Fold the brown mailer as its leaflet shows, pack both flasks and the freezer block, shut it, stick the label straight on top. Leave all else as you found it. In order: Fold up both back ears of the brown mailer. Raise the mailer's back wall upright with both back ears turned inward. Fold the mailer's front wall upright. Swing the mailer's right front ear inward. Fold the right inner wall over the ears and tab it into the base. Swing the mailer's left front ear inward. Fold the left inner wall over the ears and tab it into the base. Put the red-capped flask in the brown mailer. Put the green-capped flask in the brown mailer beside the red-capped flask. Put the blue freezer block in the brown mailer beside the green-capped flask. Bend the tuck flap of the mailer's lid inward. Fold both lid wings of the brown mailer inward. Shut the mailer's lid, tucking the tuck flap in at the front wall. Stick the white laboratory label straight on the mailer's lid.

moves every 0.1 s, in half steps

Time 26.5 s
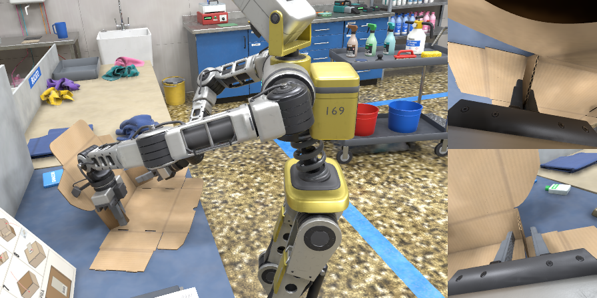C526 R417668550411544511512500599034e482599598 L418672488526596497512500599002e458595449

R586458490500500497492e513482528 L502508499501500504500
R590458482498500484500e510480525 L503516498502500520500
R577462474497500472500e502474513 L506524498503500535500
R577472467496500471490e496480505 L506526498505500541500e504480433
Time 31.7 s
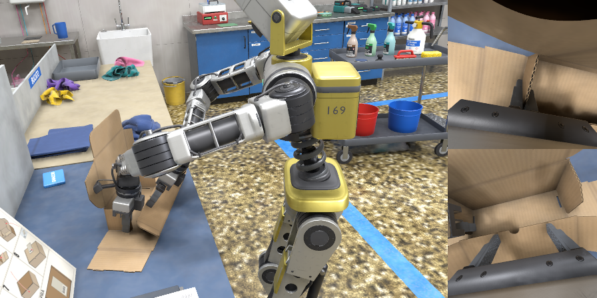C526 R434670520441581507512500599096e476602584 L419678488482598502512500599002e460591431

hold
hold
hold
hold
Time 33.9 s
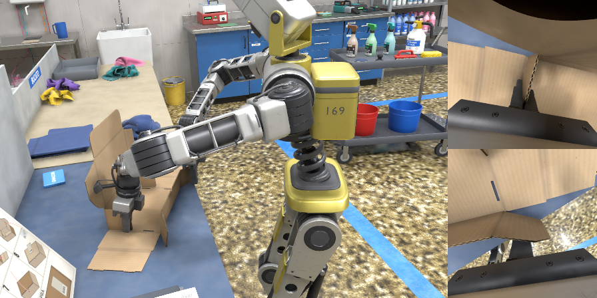C526 R464676550500600500512500599000e492595612 L419678488482598502512500599002e460591431

R500502500
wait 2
R472502530 L502516499
R441502555502498499500 L500516500
R417500549 L500516500500500503500
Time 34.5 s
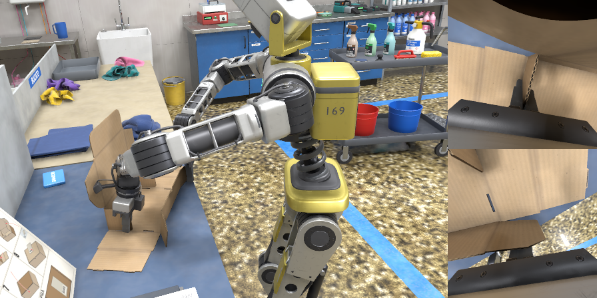C526 R458676556500600500512500599000e492594613 L419678488482598502512500599002e460591431

R409500523
R410500483
R420502449e445506433
R446502421e449508428
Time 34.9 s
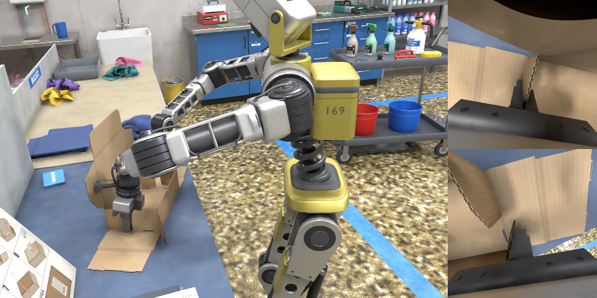C526 R440676554500600500511500599000e484595603 L419678488482598502511500599002e460591431

R478500407e457506432
R526502403
R554502417
R520500473
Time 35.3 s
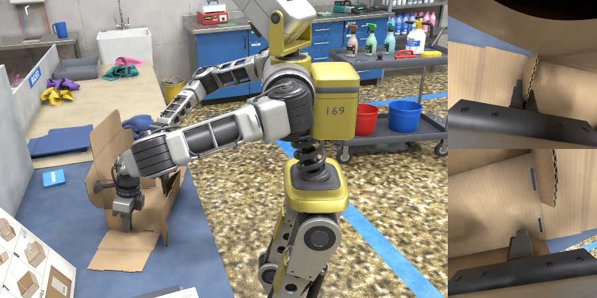C526 R443676534500600501511499599000e478597592 L419678488482598502511500599002e460591431

R468486530
R457450553
R476414549
R501398536498500501500e516444547
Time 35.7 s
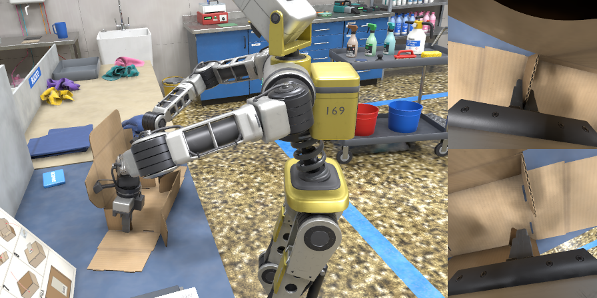C526 R438666542500600500511500599000e479592597 L419678488482598502511500599002e460591431

R521406529500500503500e522446548
R555442539503500508500e542466563
R581482555502500513500e567484580 L500514500502502503500
R584510570498502521500e593494593 L500504500510502500500
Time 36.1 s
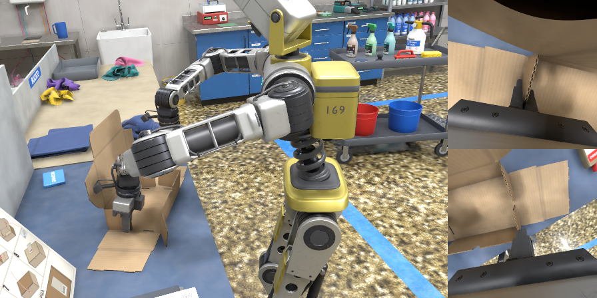C526 R449652551493600501511500599000e488584611 L419678488482598502512500599002e460590431

R571526579491502529500 L499492498518502497500
R552540583487502536500 L500486497522502497500e511494463
R534550582487504544500 L499486498523500498500e512494465
R511548563495504548500
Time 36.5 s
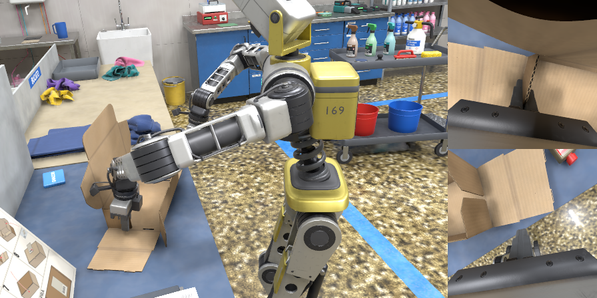C526 R460660569466594493512512599000e516585629 L419676487484597516512486598002e462590424

R492540540503506549500
R471538525508506549500 L498500501503500500500
R453544521512506548500
R445544512514504544500
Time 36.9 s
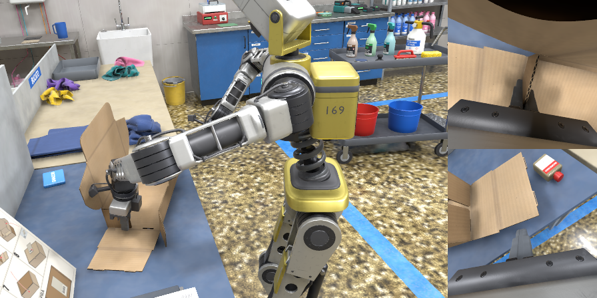C526 R455669576436576499512512599000e523592630 L419675487484597518512484598002e462590423

R447536505514502534500
R461522503509502520500
R481508501506502508500
R496502501502500503500
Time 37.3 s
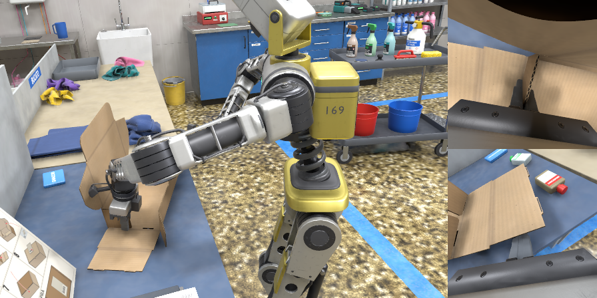C526 R447675576424565505512507599000e519600626 L419675487484597518512484598002e462590423

hold
hold
R497494502492500496500 L501506502492500503500
R493490505484500494500 L501510502483500504500
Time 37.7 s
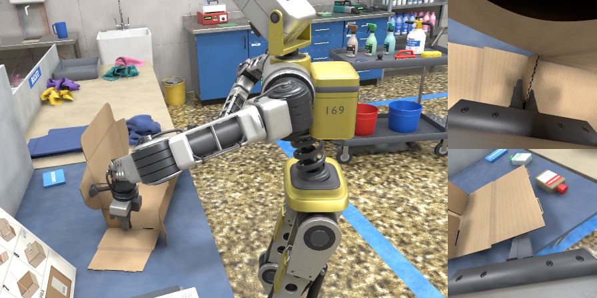C526 R447674576424565503512509599000e519599627 L419676487484598515512487598002e462590424

R492488506481498494500 L500516503479500505500
R493484500478498493514 L498522501480500507500
R493458480464498494500 L500516500486500505500
R493434456447494494522
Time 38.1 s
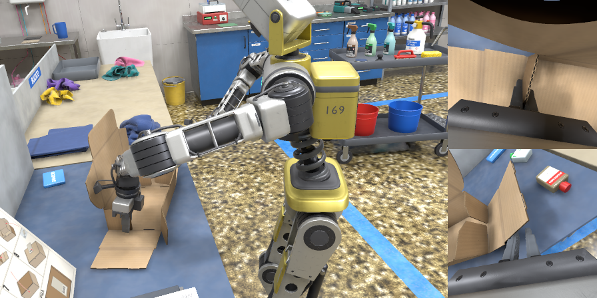C526 R446670575428568489511528595014e523594630 L418678488482598503511499599002e460590430

R491436445440492488500
R489454439444488483516e495470506
R491472450463484482500e471462501 L502512499
R493486463482482481500
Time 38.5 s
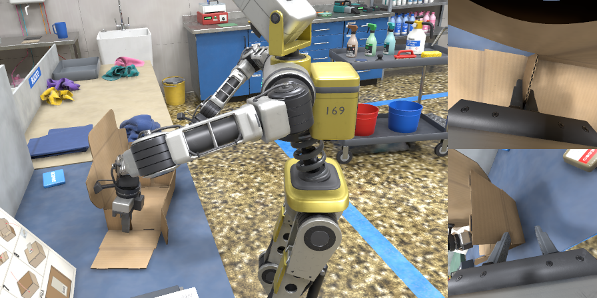C526 R444659564437566458509560580052e522587631 L418678488482598503511499599002e460590431

R498494470489482478500
R497496475492484479500e436436482
R495496489e463462489
Re496498498
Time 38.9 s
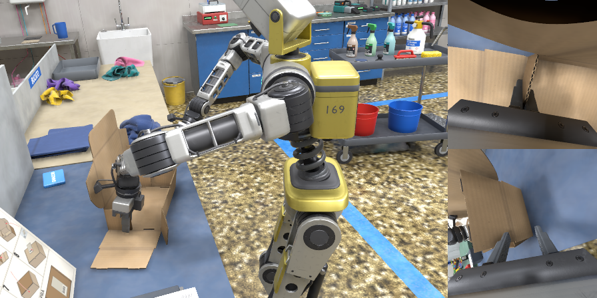C526 R443658559451570448508563577052e511576628 L418678488482598503512499599002e460590431

Re515522504
Re519528506
Re518528504
Re518526504
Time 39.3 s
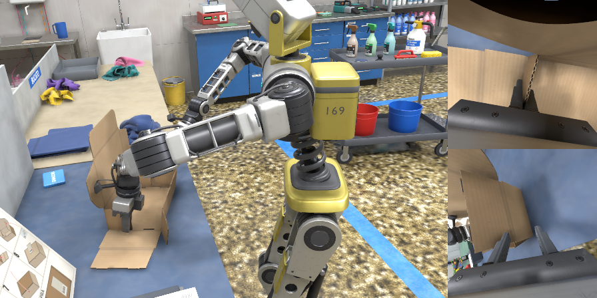C526 R444658559451570448509563577052e515581629 L418678488482598502512500599002e460590431

Re521528505
Re517526503
Re516526501
Re517530500
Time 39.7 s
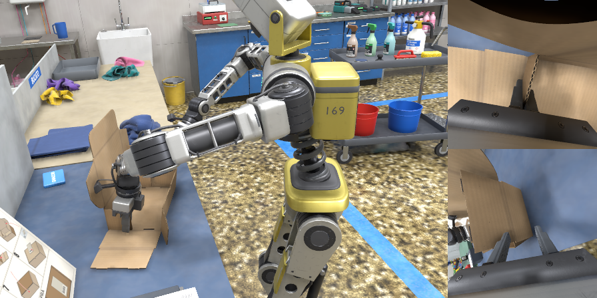C526 R444658559451570448509563577052e519586630 L418678488482598502512500599002e460590431

Re517528500
Re514524500
R498500487502492489505e493522493
R494502465502480472500e452516480
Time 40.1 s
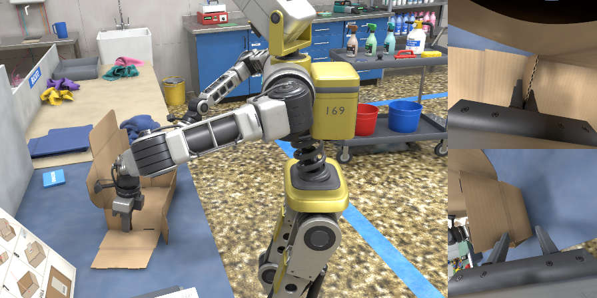C526 R444658559455572448509562578056e520592630 L418678488482598502512500599002e460590431

R492500451504470460500
R493500456507470458500
R492502451504476465486
R492510440501484477500
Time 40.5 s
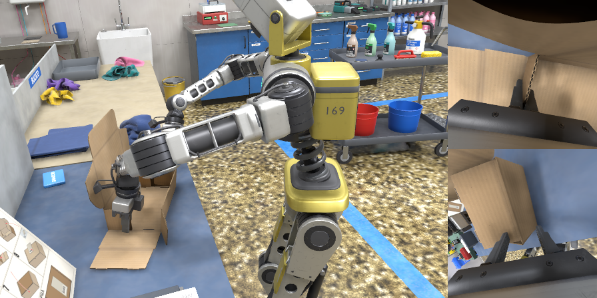C526 R443658549488582445510556582045e505594622 L418678487482598503512500599002e460590431

R493520449512492486500
R497526468531498492505
R498532480544500493506
R497540485547502494500
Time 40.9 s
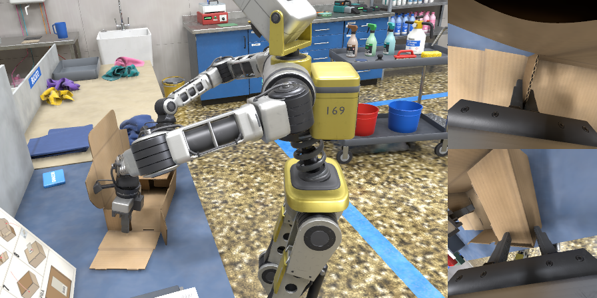C526 R442661543497593462510538592049e493593614 L418678487482598502512500599002e460590431

R497550490544502496493e443494445
R498560494537500496500
R499566496529500496492
R502574496527500496500
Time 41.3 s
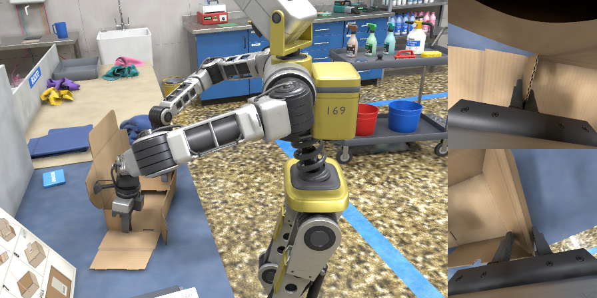C526 R441668544500600492511508599040e483592603 L418678487481598502512500599002e460590431

R502554496517500493487
R503534498504500485500
R503526498497500478490
R503524500496502471490
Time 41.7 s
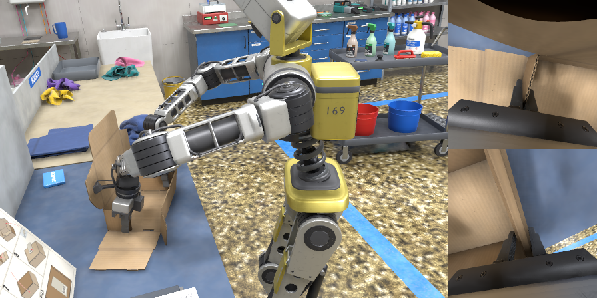C526 R442673546510600500511499599026e480594597 L418678487481598502512500599002e460590431

R503520500495502469490
R501516502496502471490
R500514500497502475490
R499512498498502480491
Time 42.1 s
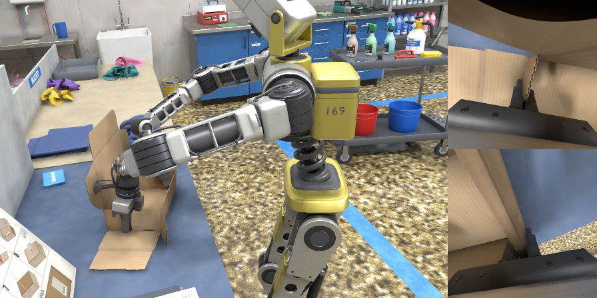C526 R442674547530595497511500599015e478597592 L418678487481598502512500599002e460590430

R499514496499500488493
R498520494
R500532493502502499500
R501546492
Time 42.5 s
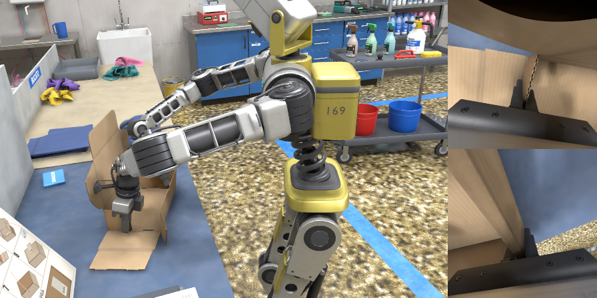C526 R442674547536593497510500599011e477598589 L418678487481598502512500599002e460590431

R504552492500504500496
hold
hold
hold
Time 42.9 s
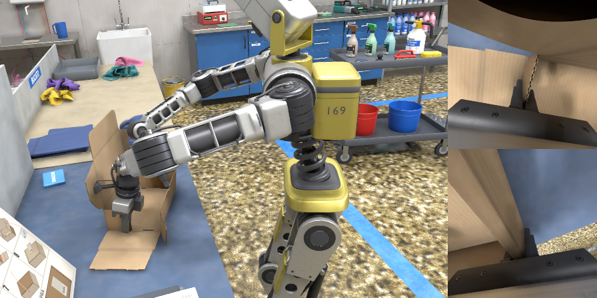C526 R442675547536593497510500600011e477599588 L418678487481598502512500599002e460590431

R506544491500504500500
hold
R506542491
hold
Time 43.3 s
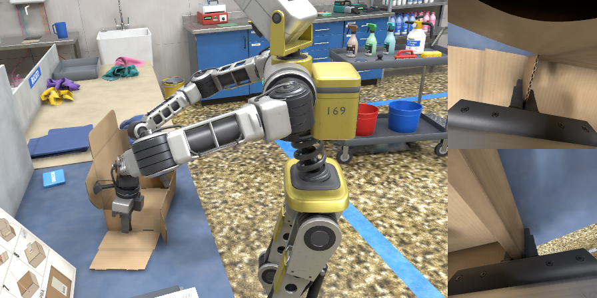C526 R442675547535594497509500600010e477599589 L418678487481598502512500599002e460590431

hold
R504538492499504496505
R492522496499500496500e494504482
R481502504499494496500e485494476
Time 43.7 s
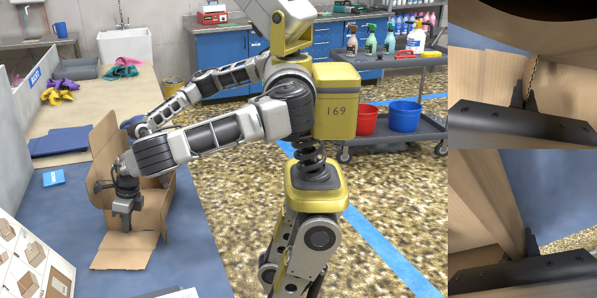C526 R441676547533594496510500600015e477598589 L418678487481598502511500599002e460590431

R482492506
R491490501501496492491
hold
hold
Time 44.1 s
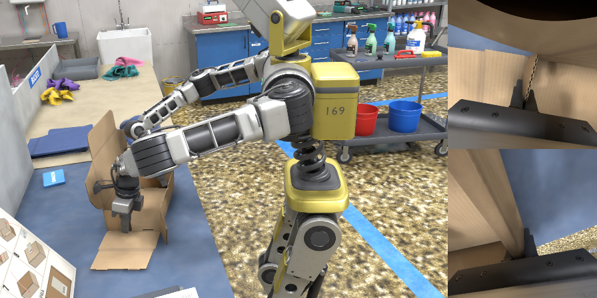C526 R439675548535594499505499600009e475597587 L418678487481598502511500599002e460590430

R495498496
hold
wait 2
R497508495
R498518497
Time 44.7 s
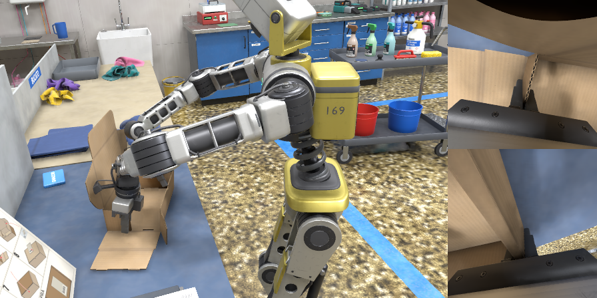C526 R439675548535594499505499600009e475597587 L418678487481598502511500599002e460590431

R499528496
R502542496
R502544496
hold
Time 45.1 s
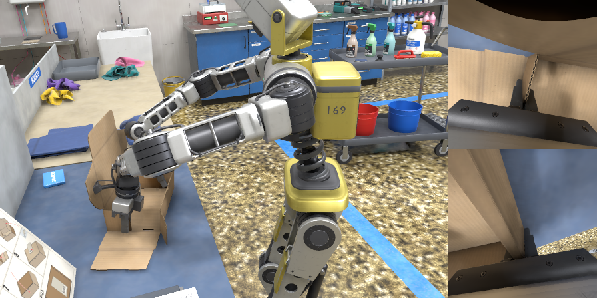C526 R439676548534594499505500600010e475598586 L418678487481598502511500599002e460590431

R505540497499504496504
R505540497
hold
hold
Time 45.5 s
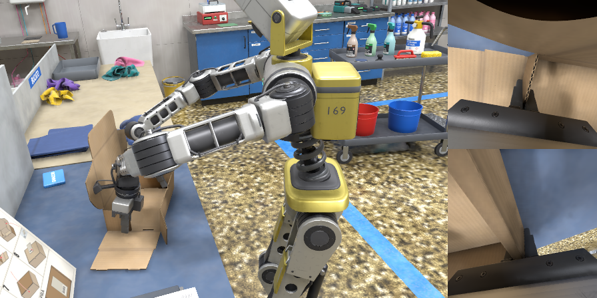C526 R439676548534594499505499600009e475598586 L418678487481598502511500599002e460590431

hold
R505536497498502494510
R505534497498500494504
R507530500
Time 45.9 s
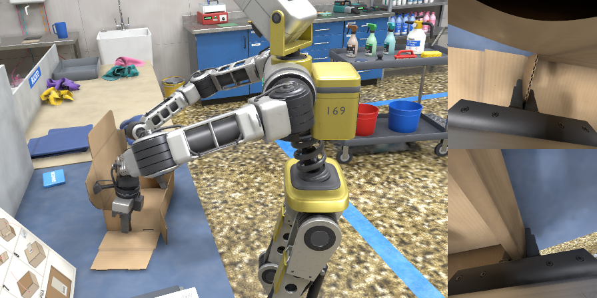C526 R439677548531595497505501600014e476598587 L418678487481598502511500599002e460590431

R508532501
hold
hold
R510530500502498486500
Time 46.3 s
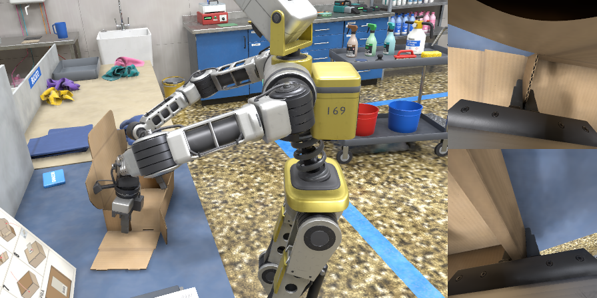C526 R438677548530595497505501600014e476598587 L418678487481598502511500599002e460590431

hold
hold
R511530502
hold
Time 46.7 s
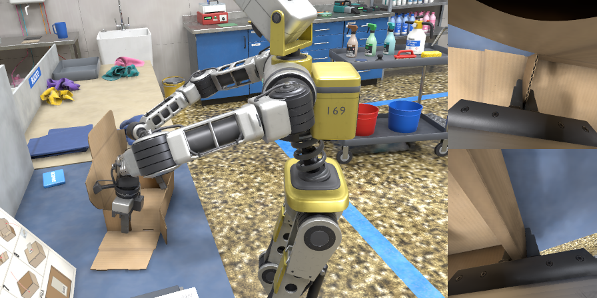C526 R438677548530595497505501600014e476598588 L418678487481598502511500599002e460590431

R508526501504498488493 L503510505
R503518500501500494500 L501504502500502500500
R500512500499500496500 L500500500500500500522
R502510499501500494500 L500498500
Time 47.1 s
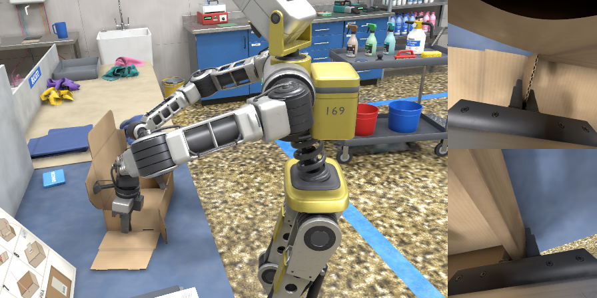C526 R438677547528596497505502600012e477598589 L418678487481598502510500599020e460590430

hold
hold
R502510503 L500490500
L506458498499500496500
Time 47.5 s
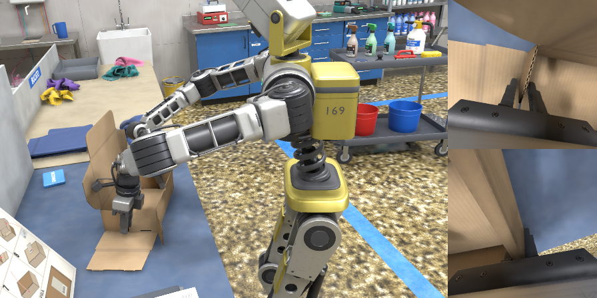C526 R438677547528596498506501600009e476598588 L419675487481598502511500599024e460589430

L517426496500498493496e499456478
L533408491499496488500e502444469
L554412486499496488492e508446463
L582438481498496487500e515458452
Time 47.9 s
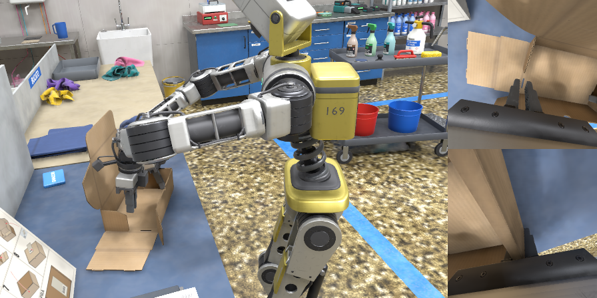C526 R438677547529596498506501600009e476598588 L428656485488599501508500600012e461579423

L601466477500496486495e518476453
L615488475500496486500e519492454
L608508480498496487495e516500464
L587542485497496490500
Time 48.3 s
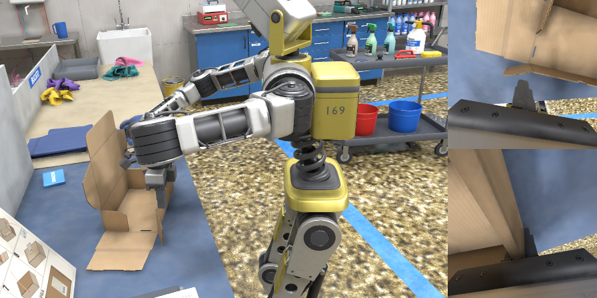C526 R438677547528596498506501600009e476598588 L451655480497600500505500600000e465575414

L557568491499496491500
L523580498
L491572494
L456540470
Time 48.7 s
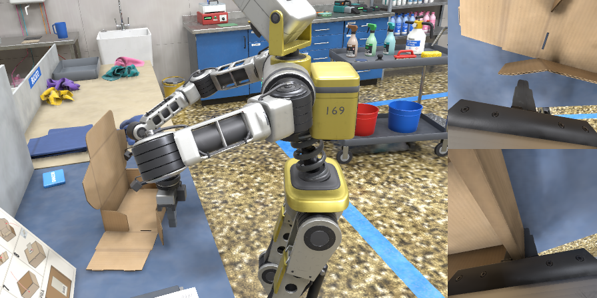C526 R438677547528596497506501600009e476598588 L454670478500600500504500600000e465584415

L430512457
L413500474e498492501
L409500506e483498532
L415500543e471504562
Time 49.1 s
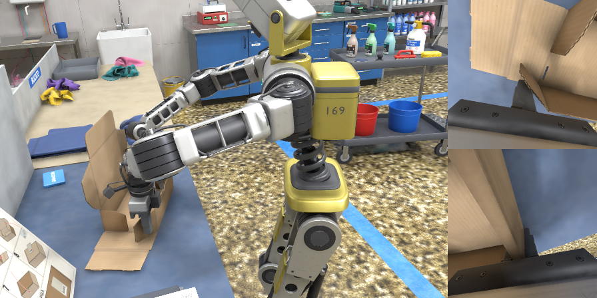C526 R438677547528596497506501600009e476598588 L436671475500600500504500600000e465584415

L438500571
L472500591
L512502597
L558506591
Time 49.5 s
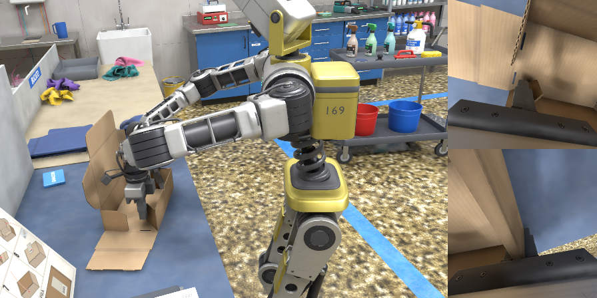C526 R438677547528596497506501600009e476598588 L433671494500600500504500600000e459586432

L558494557e494494526
L493466483e501472480
L446434438e508458445
L465414441501500502500e512448440
